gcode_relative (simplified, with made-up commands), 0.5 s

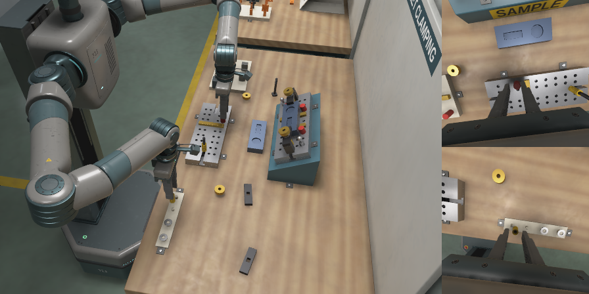R 436 -333 918, 0 1 -100, 0 -100 -1, 35. L 540 66 924, 0 0 -100, 0 -100 0, 30. Base. Camera 720 -1077 1936, -11 68 -72, 98 17 1

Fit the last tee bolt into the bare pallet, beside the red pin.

T1 G91 G1 X-0.1 Y0.3 Z0.2
T2 G91 G1 X57.6 Y73.9 Z21.6 A0.2 B-0.4 C3.6 S26.8
